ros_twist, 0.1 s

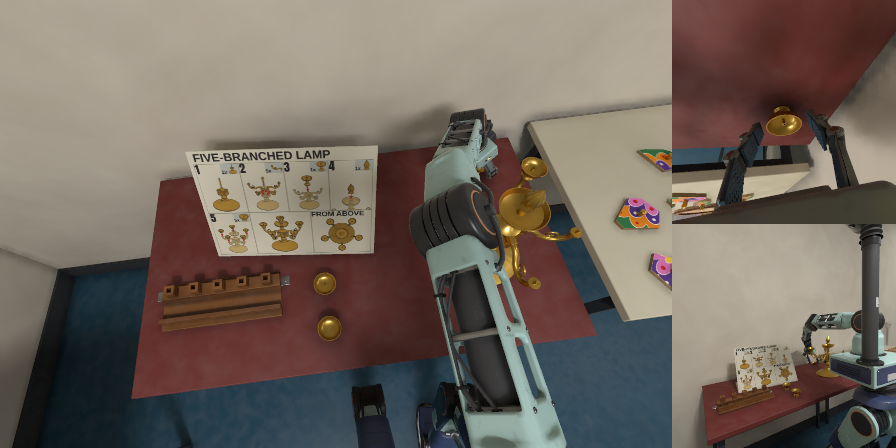R 757 -216 39, 26 -46 -85, 87 50 -1, 76. Base. Camera 214 183 814, 43 3 -90, -2 -100 -4

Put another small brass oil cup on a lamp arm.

twist: {linear: {x: -0.002, y: -0.001, z: -0.004}, angular: {x: 0.00, y: 0.00, z: 0.00}}
gripper: {position: 0.036}
cmd_vel: {linear: {x: 0.000, y: 0.000}, angular: {z: 0.00}}
